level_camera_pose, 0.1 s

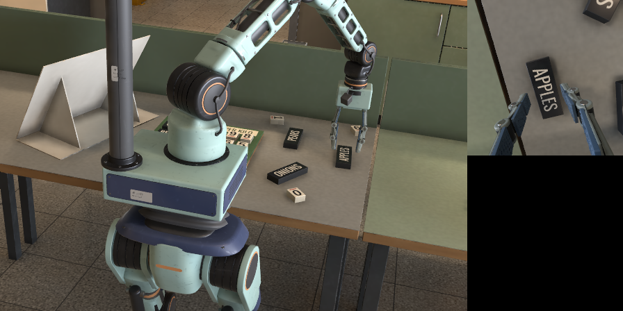R 377 796 1709, 0 100 1, -98 0 18, 58. Base. Camera 850, 3 45 89, 100 -6 0
R594699677500600501402500518058 B500500500

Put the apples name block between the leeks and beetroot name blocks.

R594700677500600501402500518058
